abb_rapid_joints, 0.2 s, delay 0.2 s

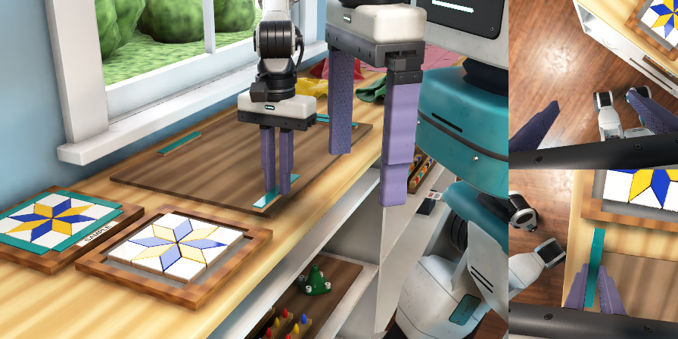R joints 87 57 -105 130 -103 78 27, 329 -214 55, -1 0 -100, 74 -67 0, 18. L joints 102 49 -80 125 108 -101 78, 340 180 252, 0 0 -100, 0 -100 0, 128. Torso joints 335. Base. Camera 571 701 485, -20 -90 -39, -97 22 -2
T_ROB_R: MoveAbsJ [86.5,56.9,-105.1,130.1,-103.0,77.8,27.2], vmax, fine, tool0;
T_ROB_R: g_MoveTo 18.5;
T_ROB_L: MoveAbsJ [102.1,49.3,-80.1,125.2,107.7,-100.8,78.3], vmax, fine, tool0;
T_ROB_L: g_MoveTo 128.0;
Set_torso [335.2];
Set_base [0.0,0.0,0.0];

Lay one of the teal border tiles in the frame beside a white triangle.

T_ROB_R: MoveAbsJ [86.4,38.4,-102.2,114.6,-98.9,78.1,29.8], vmax, fine, tool0;
T_ROB_R: g_MoveTo 12.6;
T_ROB_L: MoveAbsJ [102.1,49.4,-80.1,125.2,107.7,-100.7,78.2], vmax, fine, tool0;
